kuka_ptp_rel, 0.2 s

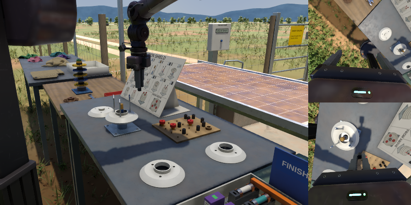R joints 92 49 -111 114 -72 -6 74, 409 -197 185, 0 0 -100, 98 -18 0, 13. L joints -25 136 32 104 -76 39 132, 461 317 443, 0 0 -100, 0 -100 0, 110. Torso joints 909. Base. Camera -511 -593 440, 89 32 -32, 34 -94 0

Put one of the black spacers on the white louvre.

R: PTP_REL {A1 -0.18, A2 -7.00, A3 1.01, A4 3.55, A5 -1.00, A6 -0.76, A7 10.49}
R: GRIP(0.0)
L: PTP_REL {A1 -0.10, A2 0.00, A3 0.13, A4 -0.08, A5 -0.10, A6 -0.01, A7 -0.03}
